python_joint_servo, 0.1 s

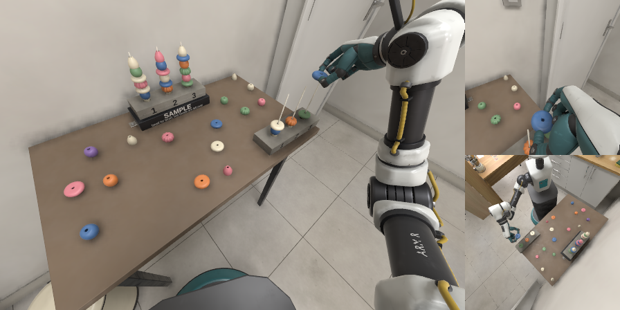R joints 63 48 117 54 -106 64, 572 -362 196, 28 46 -84, 86 -51 1, 22, tips 17 21 107, 17 71 108, 6 45 63, -10 43 56, -22 42 51. Torso joints 139. Base. Head -14 37. Camera 206 -26 409, 59 -19 -79, -24 -97 6
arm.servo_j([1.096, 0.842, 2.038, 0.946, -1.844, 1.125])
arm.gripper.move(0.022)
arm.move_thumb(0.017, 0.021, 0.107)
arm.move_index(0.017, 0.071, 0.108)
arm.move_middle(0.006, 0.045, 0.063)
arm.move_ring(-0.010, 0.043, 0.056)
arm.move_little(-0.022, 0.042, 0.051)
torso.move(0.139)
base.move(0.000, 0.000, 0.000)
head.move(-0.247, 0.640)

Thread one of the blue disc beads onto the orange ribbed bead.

arm.servo_j([1.059, 0.894, 2.075, 0.991, -1.828, 1.153])
arm.gripper.move(0.006)
arm.move_thumb(0.016, 0.026, 0.105)
arm.move_index(0.017, 0.065, 0.106)
